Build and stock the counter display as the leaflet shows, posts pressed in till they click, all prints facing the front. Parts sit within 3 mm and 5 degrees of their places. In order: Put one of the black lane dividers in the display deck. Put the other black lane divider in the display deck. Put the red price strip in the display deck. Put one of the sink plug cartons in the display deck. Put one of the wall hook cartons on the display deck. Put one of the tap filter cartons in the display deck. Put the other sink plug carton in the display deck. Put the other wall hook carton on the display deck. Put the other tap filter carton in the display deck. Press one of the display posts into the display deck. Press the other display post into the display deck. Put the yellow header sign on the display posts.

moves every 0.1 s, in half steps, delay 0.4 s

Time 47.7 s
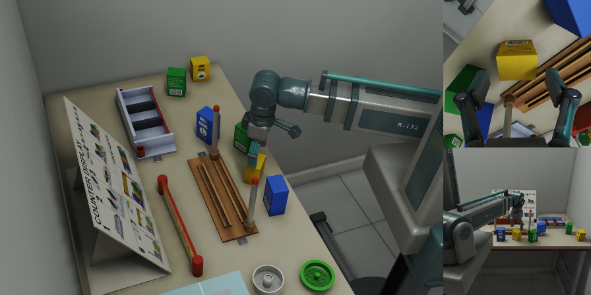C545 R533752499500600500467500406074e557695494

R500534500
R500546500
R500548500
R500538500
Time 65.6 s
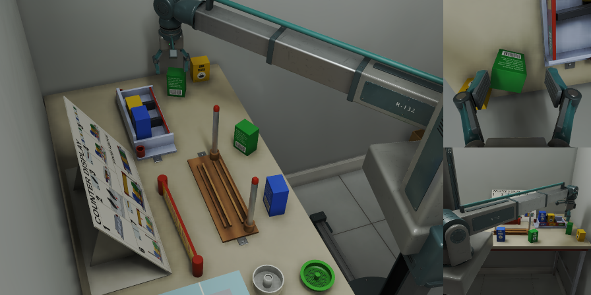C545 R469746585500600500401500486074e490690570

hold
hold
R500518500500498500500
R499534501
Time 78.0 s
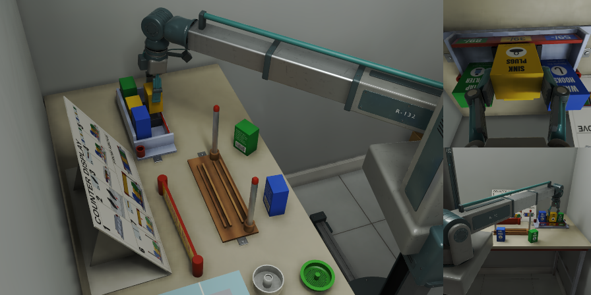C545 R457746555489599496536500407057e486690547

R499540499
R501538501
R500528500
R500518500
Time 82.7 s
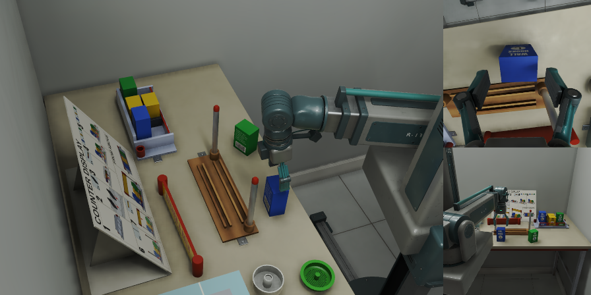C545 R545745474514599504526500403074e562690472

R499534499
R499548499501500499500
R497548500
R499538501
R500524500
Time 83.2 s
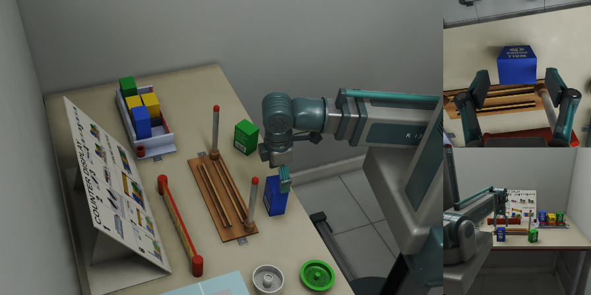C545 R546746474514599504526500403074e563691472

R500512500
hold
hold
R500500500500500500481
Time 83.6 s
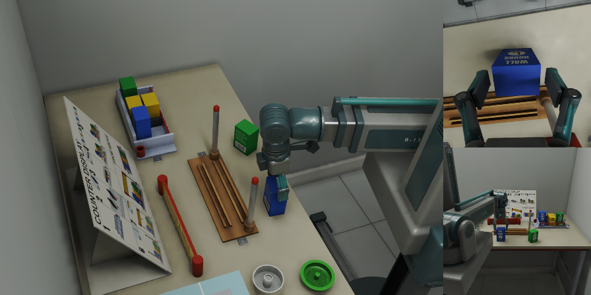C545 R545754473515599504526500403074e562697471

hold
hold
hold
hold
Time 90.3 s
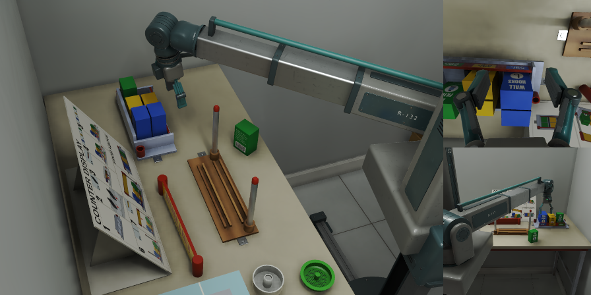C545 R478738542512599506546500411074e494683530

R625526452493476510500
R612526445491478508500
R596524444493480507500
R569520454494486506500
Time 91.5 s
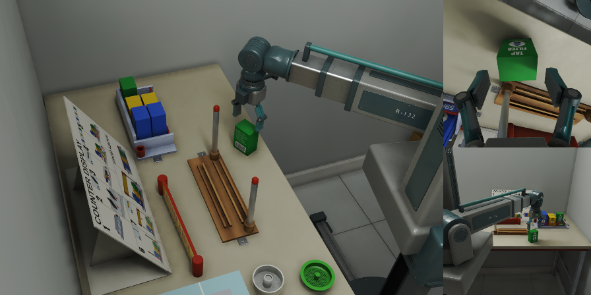C545 R527748529500600500572500431074e550692519

R500534500
R500548500
R500548500
R501538499
R500524500
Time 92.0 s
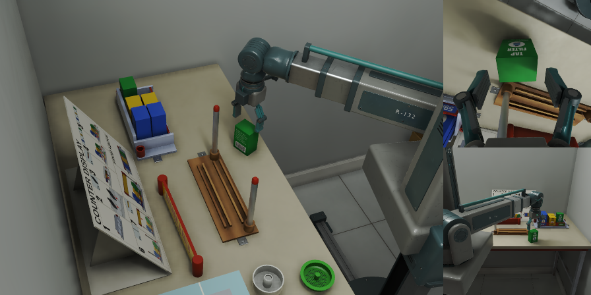C545 R527750529500600500572500430074e550693519

hold
hold
R500500500
R500500500500500500481
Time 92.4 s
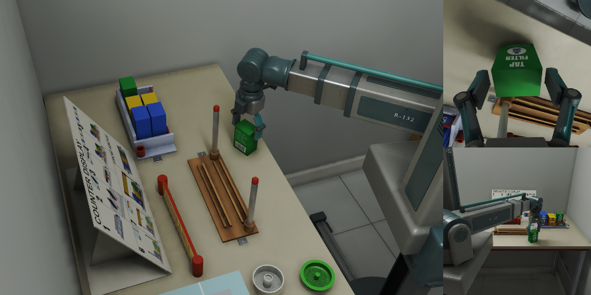C545 R527758529500600500572500430074e550699519

hold
hold
hold
hold
hold
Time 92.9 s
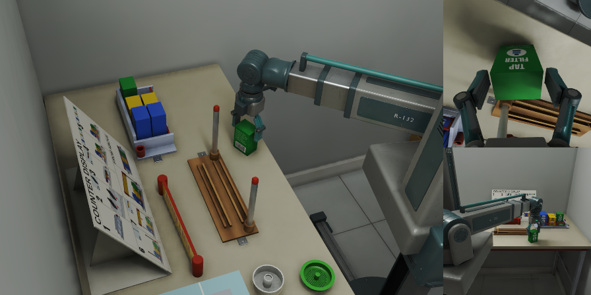C545 R527758529500600500572500430074e550700519

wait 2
R490488504500502500500
R477476514500504500500
R452462528500508500500
R429454542500512500500
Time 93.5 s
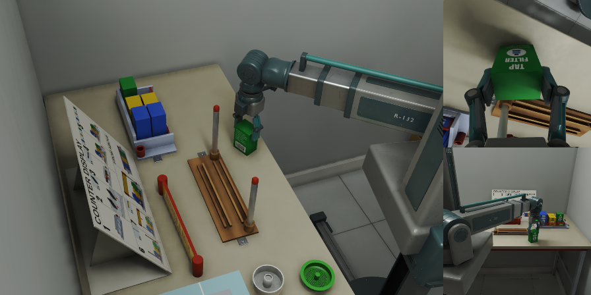C545 R527758529500600500572500430057e550700520

R401446556500516500500
R384440567500518500500
R372438573500520500500
R370436576500522500500
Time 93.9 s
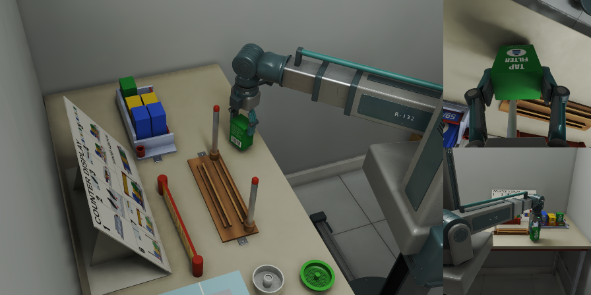C545 R522754532500600500570500428057e547698521

R370438576500522500500
R370440576500522500500
R370448576500520500500
R370454576500520500500
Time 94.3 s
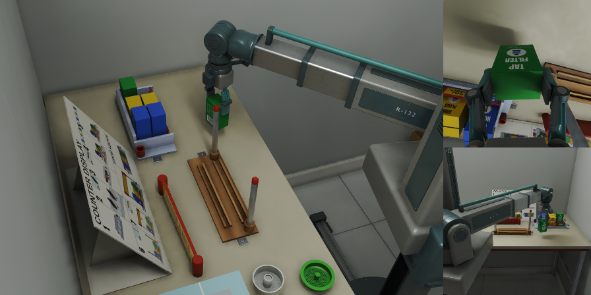C545 R502744543500600500562500421057e528689532

R371464574500520500500
R372476573501522501500
R384494567501520501500
R399510558501516501500
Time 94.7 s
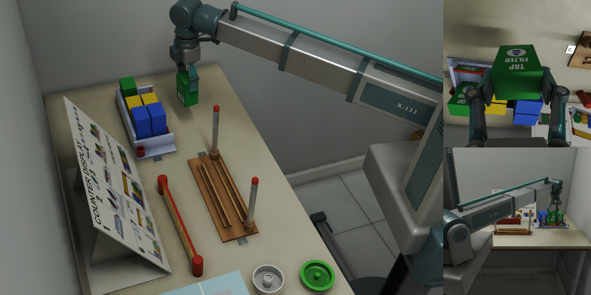C545 R479734556500600499551499414057e505680544

R429534542500512500500
R453552527
R477562514500504500500
R489560506
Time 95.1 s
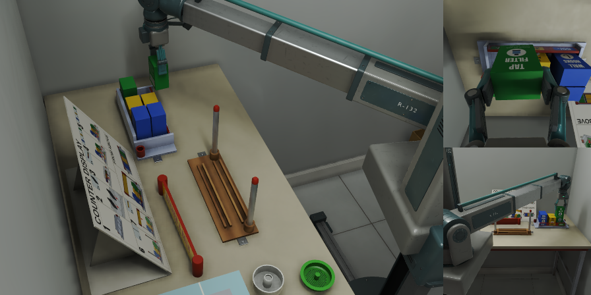C545 R458730568500600500540500408057e482676557

R499542501
R500522500
hold
hold
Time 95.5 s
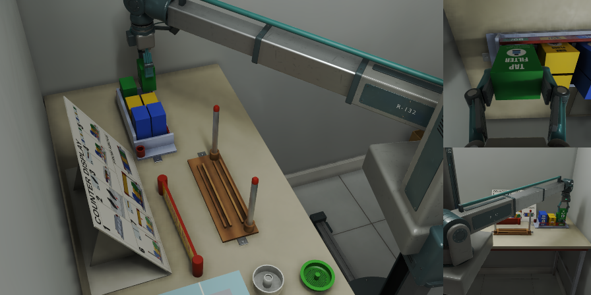C545 R450739573501600499536499407057e472682562

hold
R490506496
R482516493
R480530491
R487540496
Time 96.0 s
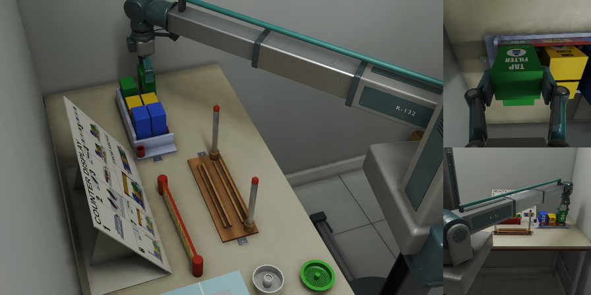C545 R449743573500600500536500407057e472687562

R496540499
R500536500
R500526500
R500518500
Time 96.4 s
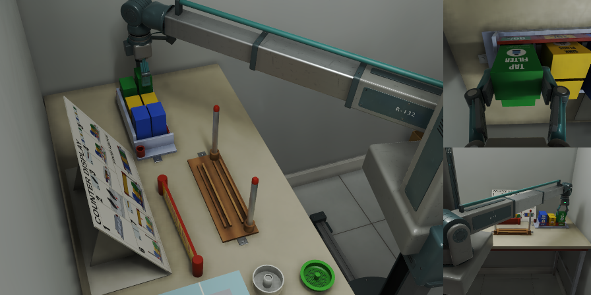C545 R447746572500600500536500407057e470689562

hold
hold
hold
R500500500500500500508
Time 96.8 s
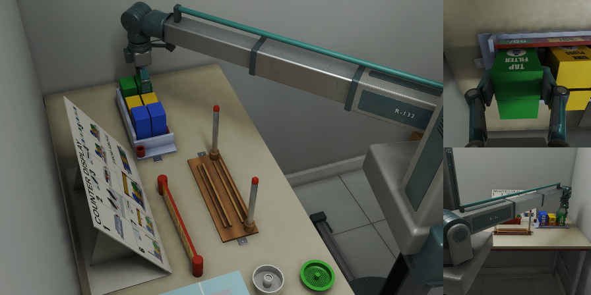C545 R447752572500600500536500407057e469695562

hold
hold
hold
hold
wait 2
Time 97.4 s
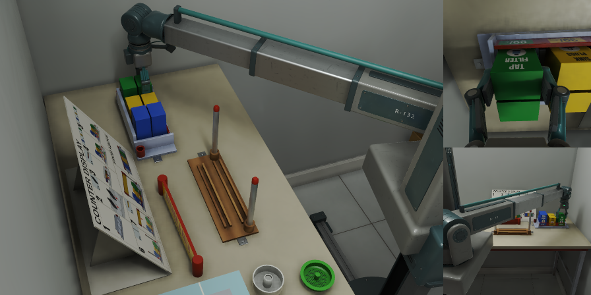C545 R447753572500600500536500407058e469696562

hold
R500484500
R500468500
R500448500
R501438499500500500471
R509432492
R520432480
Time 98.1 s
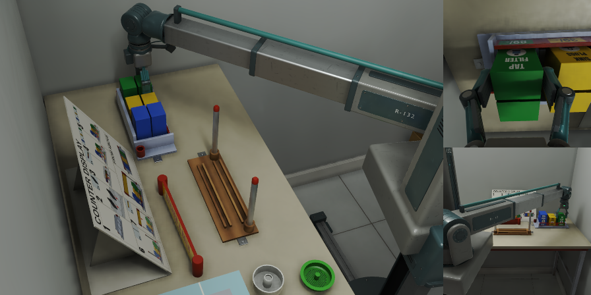C545 R447753572500600500536500407065e469696562

R541434459
R562434438
R585438415
R599440401500502500500
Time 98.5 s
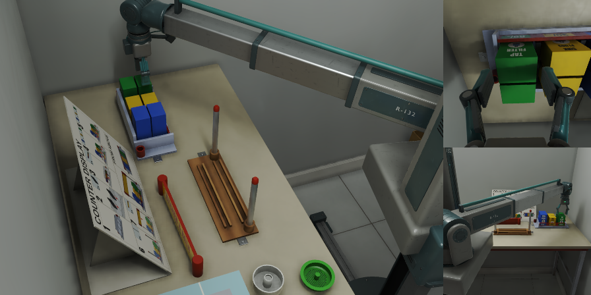C545 R447743572500600500536500407063e469687561

R609446392
R612450389
R614456387
R612462389
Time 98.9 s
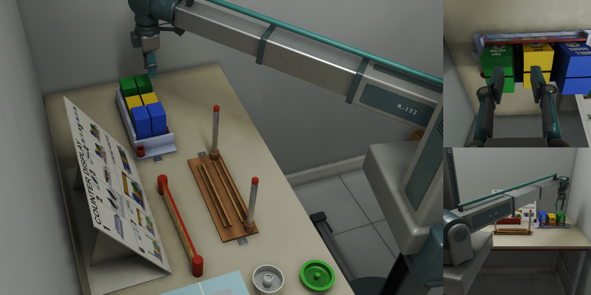C545 R456731563500600500536500407036e479677553

R612472389
R609480392
R599488401
R585492415
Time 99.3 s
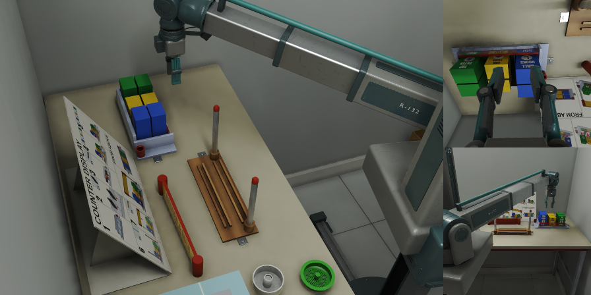C545 R476722544500600500535500406036e499669535

R562498438
R541500459
R521500479500502500500
hold
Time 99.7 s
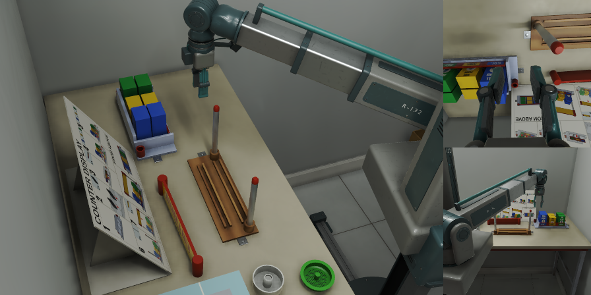C545 R495718525500600500535500406036e518666518

hold
hold
R500518500
R499540499
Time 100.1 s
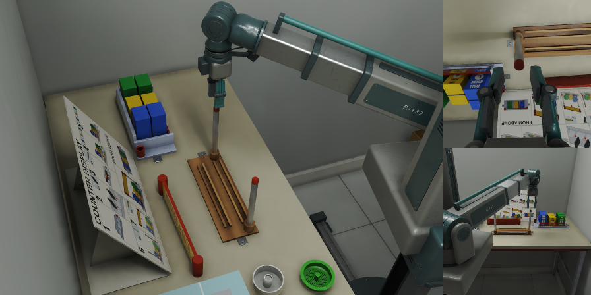C545 R504718517500600500535500406036e527666510

R499566499
R499584499
R500594500
R503594500
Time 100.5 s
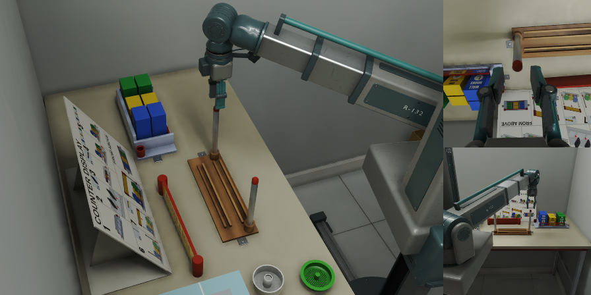C545 R504719516500600500534500406036e528666510

R500580500
R500562500
R500540500
R500524500
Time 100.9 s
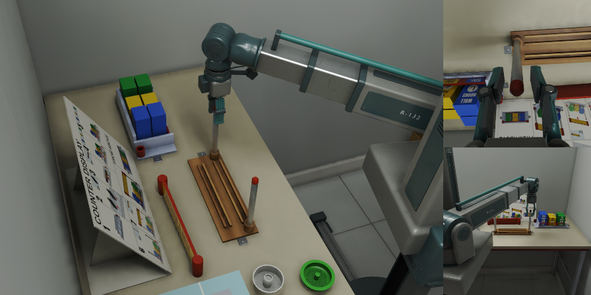C545 R504733516500600500534500406036e528677509

R500510500
R500504500
hold
R500500500500500500464
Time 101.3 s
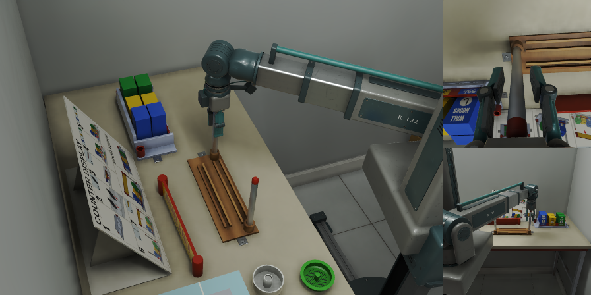C545 R504744516500600500534500406036e528688509

R500500500
hold
hold
hold
hold
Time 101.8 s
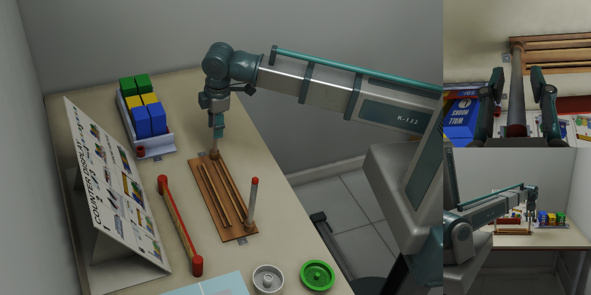C545 R504745516500600500534500406036e528689509

hold
hold
hold
hold
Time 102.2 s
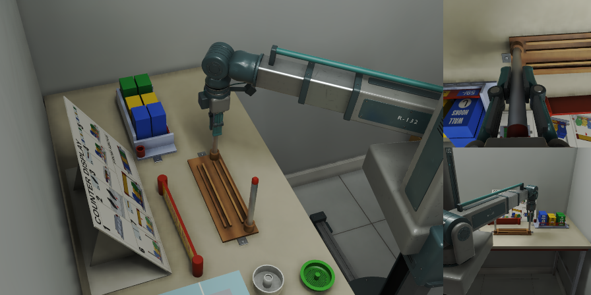C545 R504745516500600500534500406015e528689509

R500486500
R500470500
R500450500
R499442501
R491436508
R480434517
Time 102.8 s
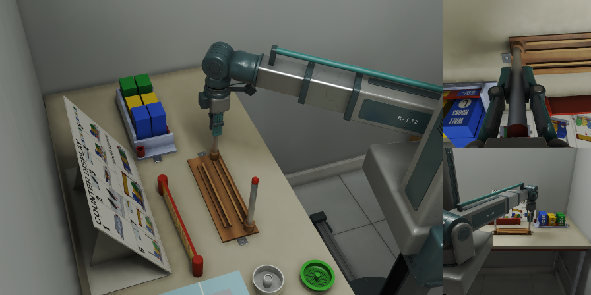C545 R504744516500600500534500406014e528689509

R460434534499500499500
R438436551
R413440569
R398442584
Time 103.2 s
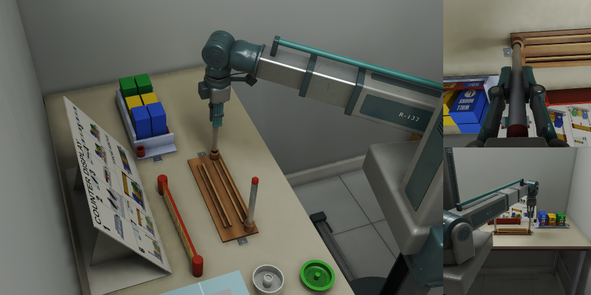C545 R504735516500600500534500406014e528681510

R389446593
R386450596
R385456594501498501500
R385462594
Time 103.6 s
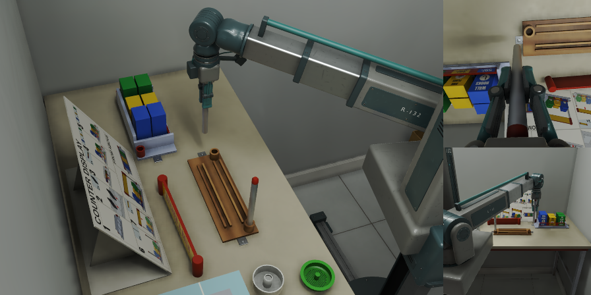C545 R494724524500600499534499406014e517671517

R386472593
R386480596
R386488596
R385496594
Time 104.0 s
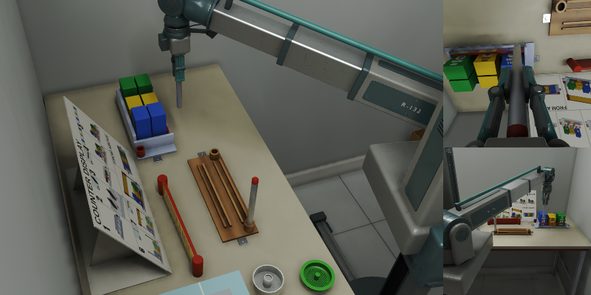C545 R475715540501600499534499406014e497663532

R386506593
R389516593
R399526583500498500500
R413538572
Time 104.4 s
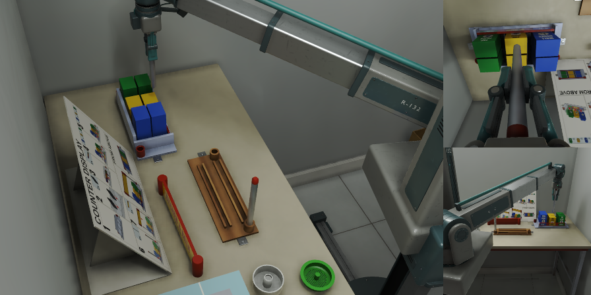C545 R455711556500600500535500406014e477658547

R436556552
R459568535
R480576517
R493578507
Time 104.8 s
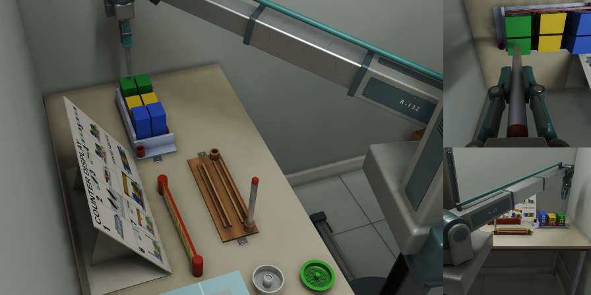C545 R435713572500600500535499406014e458660562

R499572501
R500562500
R500540500
hold
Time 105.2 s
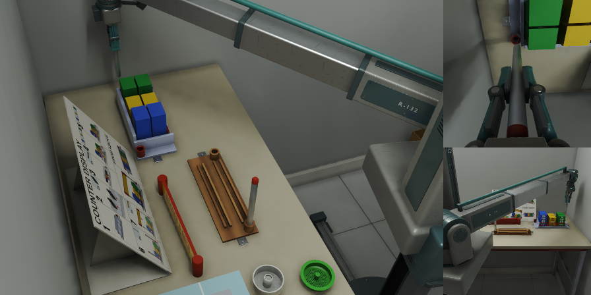C545 R426724579501600499536499407014e448669569

hold
hold
R500508500
R500518500
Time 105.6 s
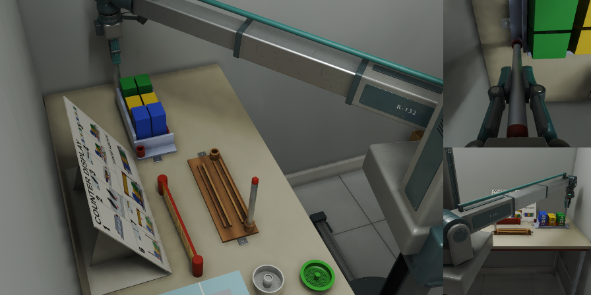C545 R426735579500600500536499407014e448679569

R500530500
R500538500
R500542500
R501542499
R500536500
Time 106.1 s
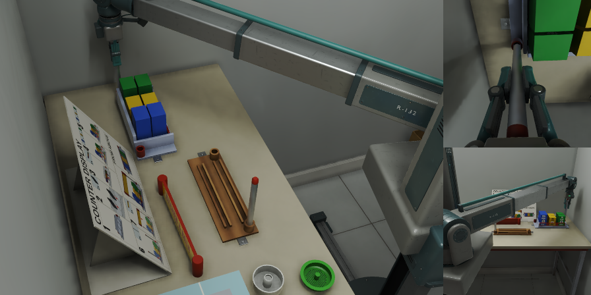C545 R426736579500600500536500407014e449681569

R500528500
R500528500
R500532500
hold
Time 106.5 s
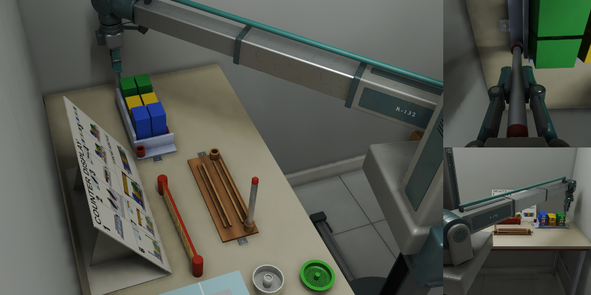C545 R426743579500600500536499407014e449687569

R500530500
R500520500
R500510500
R500504500
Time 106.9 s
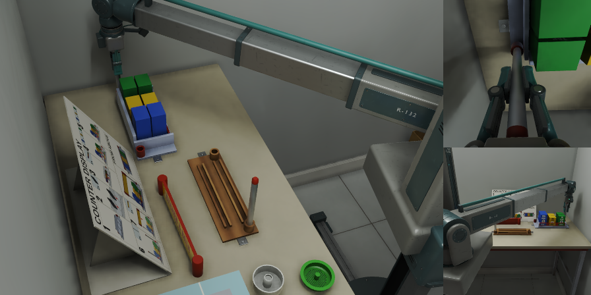C545 R426744579500600500536500407014e448689569

R500498500
R500496500
hold
hold
R500496500500500500510
